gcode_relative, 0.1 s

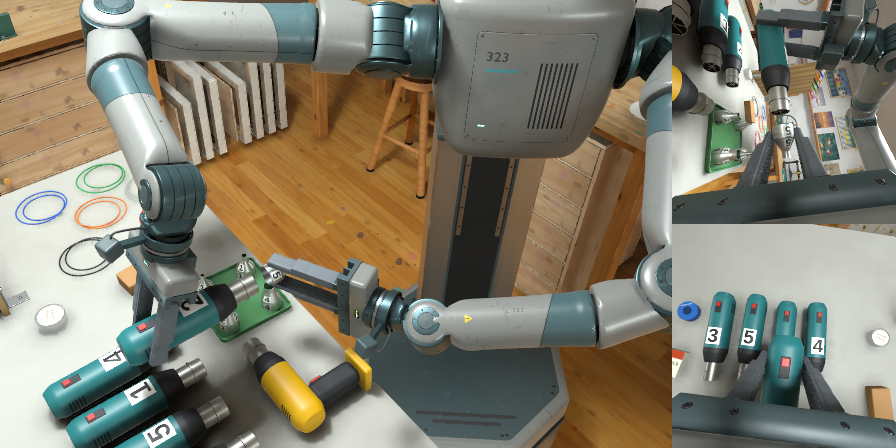R 525 -572 946, 21 -25 -94, -77 -64 0, 54. L 382 -398 959, -39 -92 -1, 1 -2 100, 35. Camera 1108 -246 1724, -74 -6 -67, -7 100 -1

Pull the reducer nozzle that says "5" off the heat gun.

T1 G91 G1 X-0.5 Y-0.6 Z0.1 A0.0 B0.0 C0.0 S44.4
T2 G91 G1 X0.0 Y0.0 Z0.0 A0.0 B0.0 C0.0 S24.8
